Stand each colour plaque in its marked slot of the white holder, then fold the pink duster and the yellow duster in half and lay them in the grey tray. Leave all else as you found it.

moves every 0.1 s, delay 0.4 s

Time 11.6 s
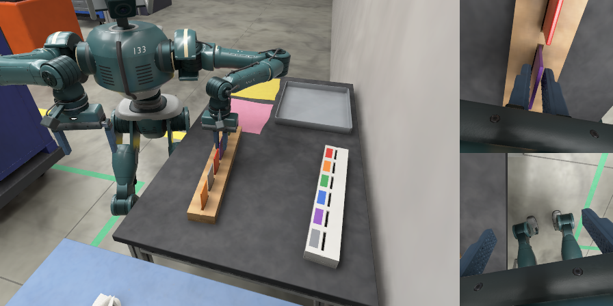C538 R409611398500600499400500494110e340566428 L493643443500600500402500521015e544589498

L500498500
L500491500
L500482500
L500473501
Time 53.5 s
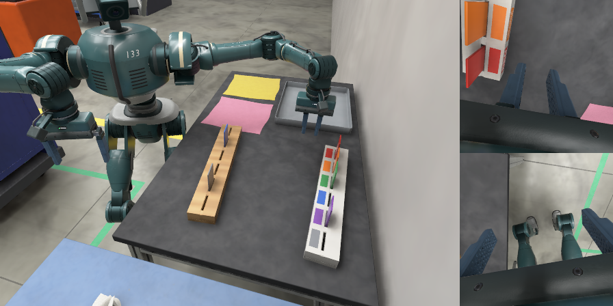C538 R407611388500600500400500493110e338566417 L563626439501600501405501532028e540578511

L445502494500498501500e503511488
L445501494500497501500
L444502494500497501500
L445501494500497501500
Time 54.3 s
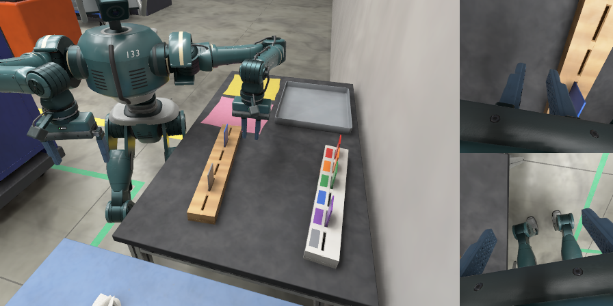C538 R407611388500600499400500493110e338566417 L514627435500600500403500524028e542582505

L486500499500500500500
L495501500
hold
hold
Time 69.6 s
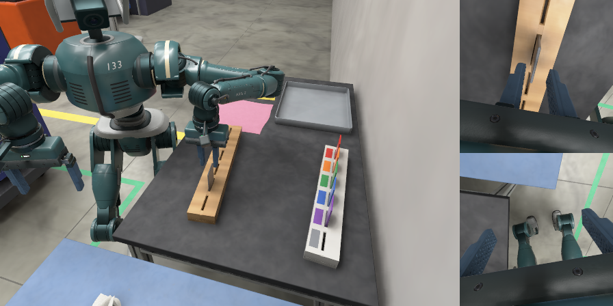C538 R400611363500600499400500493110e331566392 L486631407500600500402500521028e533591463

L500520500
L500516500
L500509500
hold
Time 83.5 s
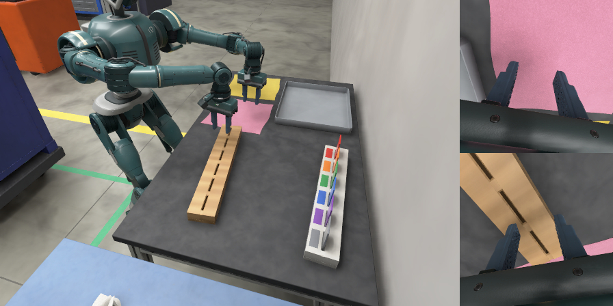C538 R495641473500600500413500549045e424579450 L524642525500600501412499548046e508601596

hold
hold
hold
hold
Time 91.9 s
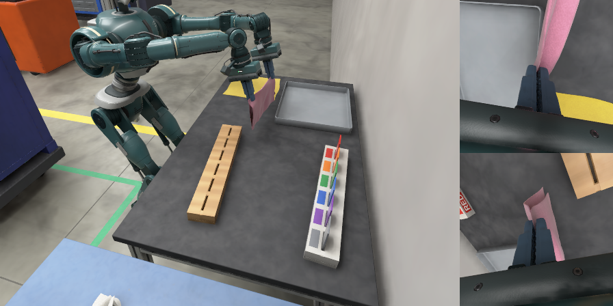C538 R522616478529595486416532543002e434569467 L546618525528595485416532543003e501580602

L500500500
hold
B501500500
B507504504
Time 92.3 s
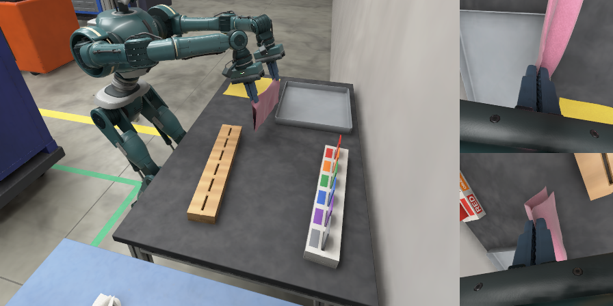C538 R524616475532593484418536544002e434569468 L549618523532593483418536544003e501580599

B517511510
B527519516
R502502501499500500500 B536526522
R501501500 B543531526
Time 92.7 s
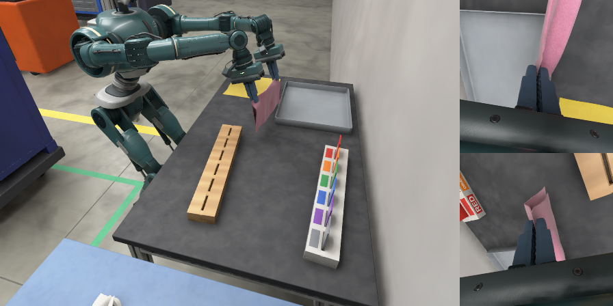C538 R524616475532593484418536544002e434569467 L549618523532593483418536544003e501581599

B547533528
B548534529
B545532528
B540529525
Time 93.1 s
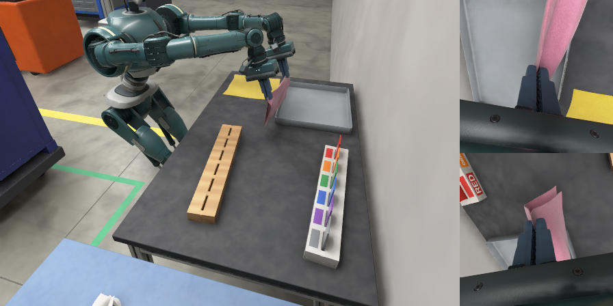C538 R541616484533593485416536540002e451569471 L564618532533593485416537540003e513581606

B533524520
B525517515
B515510509
hold
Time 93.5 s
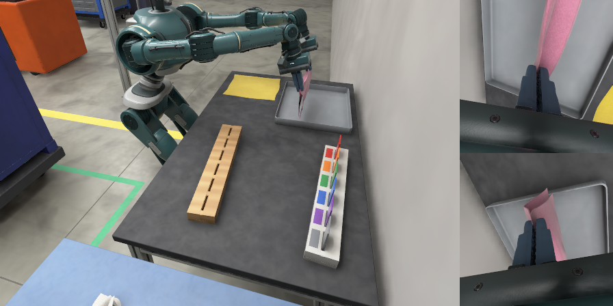C538 R574616501534593487413536533002e485569481 L592618551534593487413536533003e534581621

hold
hold
hold
hold
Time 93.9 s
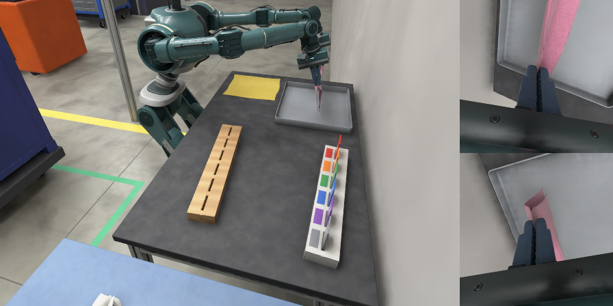C538 R591616513534593489411536528002e503569488 L607619563534593489411536528003e545581630

hold
hold
hold
hold
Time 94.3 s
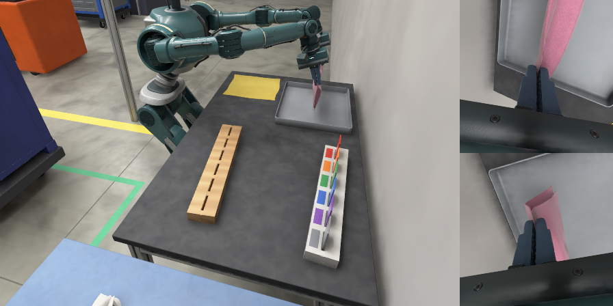C538 R590616512535593489411536528002e502569488 L606618563535593489411536528003e545581630

hold
hold
L500500500
hold
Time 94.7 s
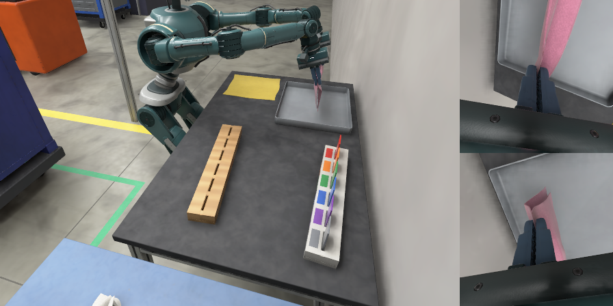C538 R590616512535593489411536528002e503569488 L606618563535593489411536528003e545581630

hold
hold
hold
hold
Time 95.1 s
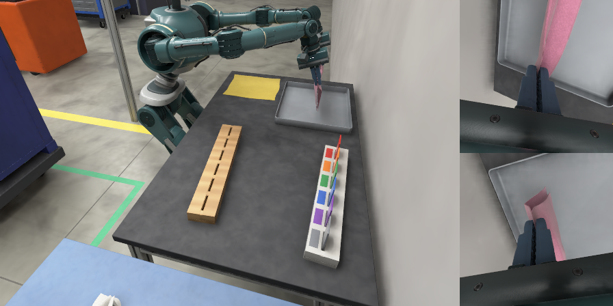C538 R590616512535593489411536528002e503569488 L606618563535593489411536528003e545581630

hold
hold
hold
hold
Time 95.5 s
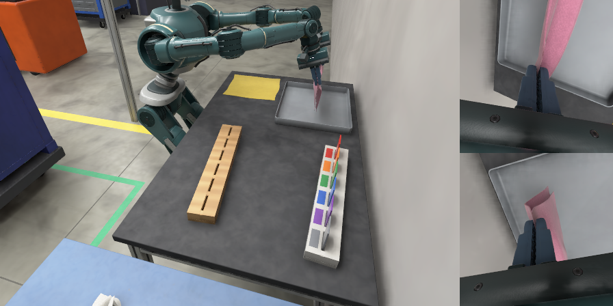C538 R590616512535593489411536528002e503569488 L606618563535593489411536528003e545581630

hold
hold
R500510501 L500510501
R500520502 L499520502
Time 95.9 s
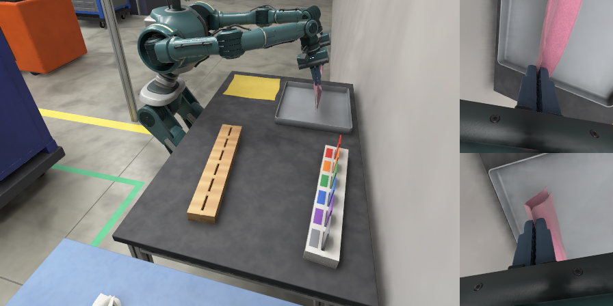C538 R590616512535593489411536528002e503569488 L606618563535593489411536528003e545581630

R500528503500499500500 L499529504500499500500
R498530503500499501500 L497531504500499501500
R489528505501499505500 L489528505502499505500
R481522506503499510500 L482522507503500510500
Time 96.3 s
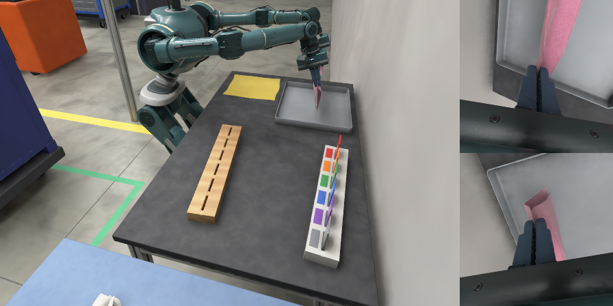C538 R590619513535593489411536528002e503570488 L606621563535593489411536528003e545581631

R476517507504500513500 L477517507504500513500
R475516508504500514500 L475517508504500514500
R475518507504500513500 L475519507504500513500
R475520507503500510500 L476521507503500510500
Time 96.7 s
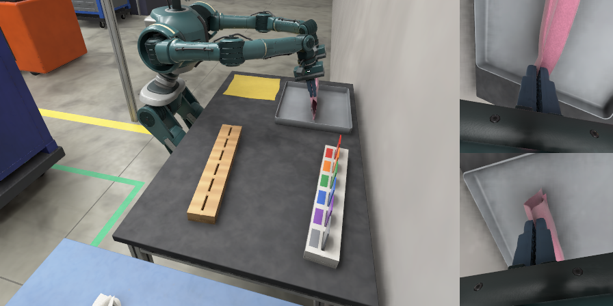C538 R587631515530595491409531528002e503575487 L602633565530595491409531528003e545588633

R476523506502500507500 L477523507502500507500e499509509
R478525506501500506500 L478524507502500505500
R479526506501500505500 L478526507501500505500
R479525506501500504500 L480526506501500504500
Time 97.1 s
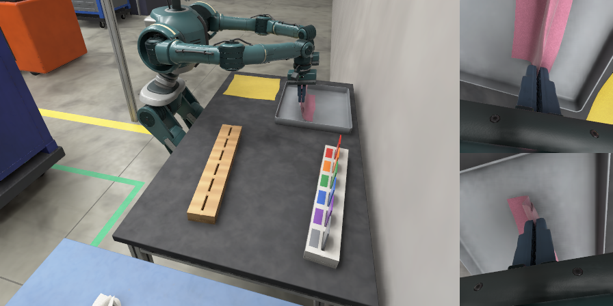C538 R577639518512599497405512529002e504579487 L592641569511599496405512529003e545591634

R482521505501500504500 L483522505501500504500
R486517503501500503522 L487516504501500503521
R492509502501500502500 L493509503
hold
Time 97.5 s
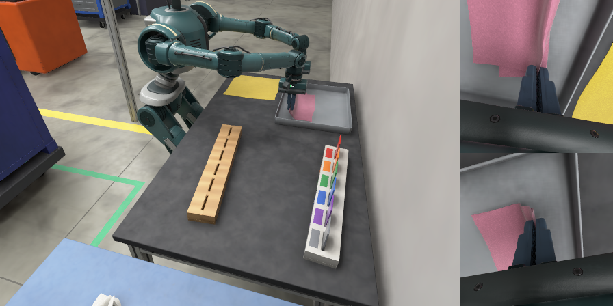C538 R567650521504600499404504529002e502583483 L582652572503600499404503529003e544596638

hold
R500500500
hold
hold
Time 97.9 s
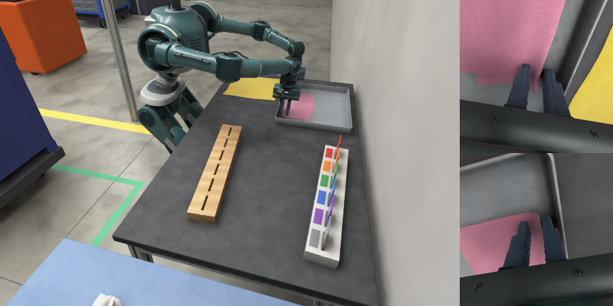C538 R562656522500600500404500529021e501587481 L577658573500600500404500529022e543600641

R500490500 L500490500
R500479501500500500507 L499479501500500500507
R498467504 L497467504
R494461508500500500504 L493462509500500500504
R485471521 L484471523e497486527
R476487534499499500503 L476487538501499500503e491492543
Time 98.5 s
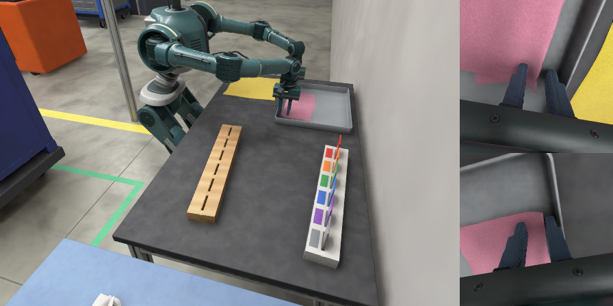C538 R562654522500600500404500529024e501586481 L577656573500600500404500530024e543600641

R472496540 L473497545
R472499541500499501503e506492512 L472501547500499501500
R472501541e506494512 L471502547
R471501541500500500503 L471502547500499501505
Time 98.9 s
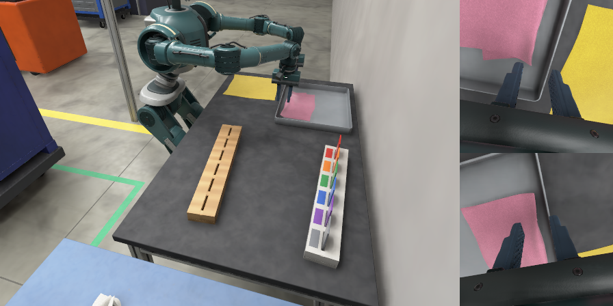C538 R558640527500600500404500529033e500579480 L573642578501600499404501530034e543594647

R471501541 L471502546
R471501541500499500500 L471503546500500501503
R472501540 L472502546
R473501538501499501504 L473501544501499501500
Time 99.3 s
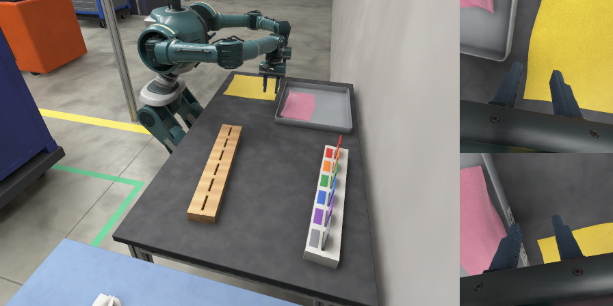C538 R546639545500600500404500528039e502576485 L561641598501600499404501528037e535593669

R479500530 L479502535
R486500520 L486502525
R494500510500500500500 L493501513
R498500503
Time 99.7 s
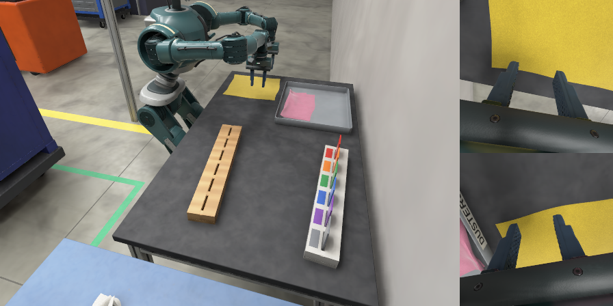C538 R534640563500600499404501527042e507575494 L549642619501600499404501528045e520592688

hold
hold
L508500492500501500500
L518499483500503500500
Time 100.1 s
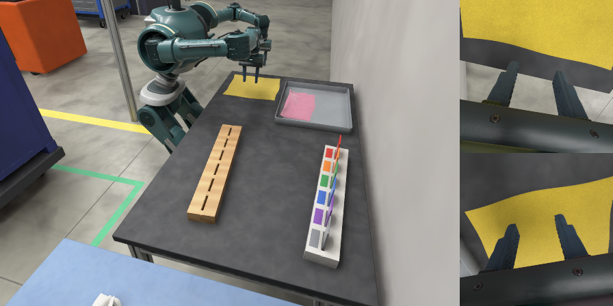C538 R527640572500600500404500527046e509575501 L542642630500600500404500527045e509589697

L529499473500505500500
L536500465500507500497
L538500462500507500500e538503462
L539499461500507499496
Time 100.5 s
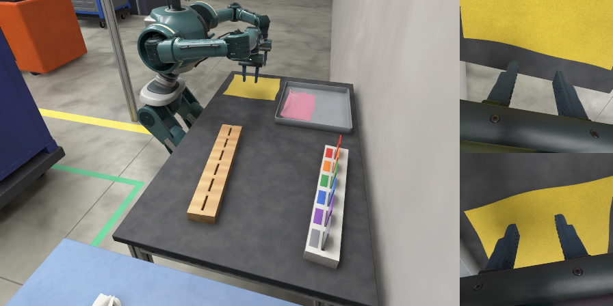C538 R527640573500600500404500527046e509575501 L544642629500600500404500527045e511590696

R500500500 L539498461500507499500
L539499462500507499500
L539500462500508499500
L539500461500508499496
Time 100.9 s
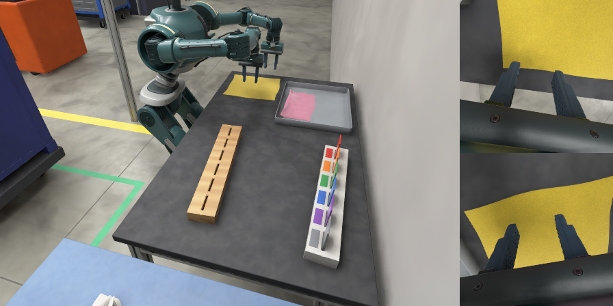C538 R527640572500600500404500527046e509575501 L558642615499600500407499536042e526593682

L539500462500507499500
L539501462499506499500
L539507464499505499500
L536513467500503499500
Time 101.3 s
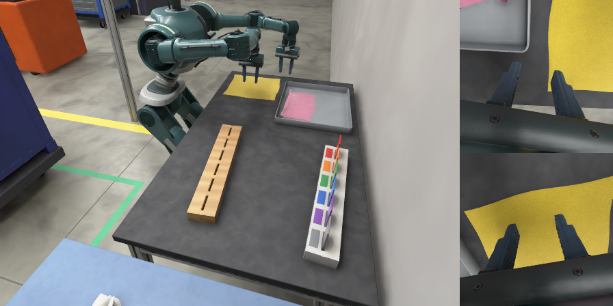C538 R527640572500600500404500527046e509575501 L575642598499600500411499546040e538593663

L529515474
L521512482
L512507491
hold
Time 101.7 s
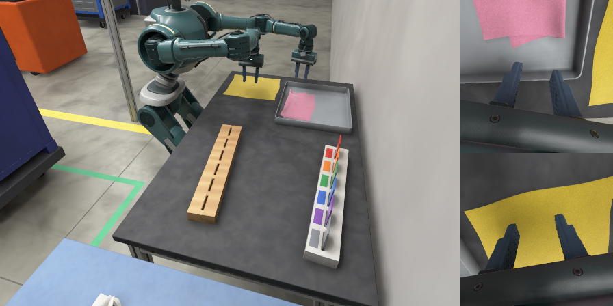C538 R527640572500600500404500527046e509575501 L592644581499600500416499554036e545593639

hold
hold
hold
hold
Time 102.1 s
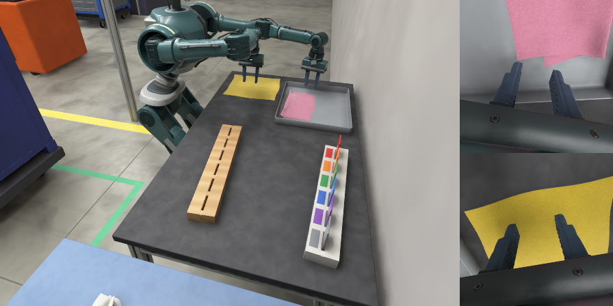C538 R527640572500600500404500527046e509575501 L601649572499600500417499555036e544593622

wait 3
L501510502500498500503
L501519503500497500504
L501522502500497500500
L502520501500497500500
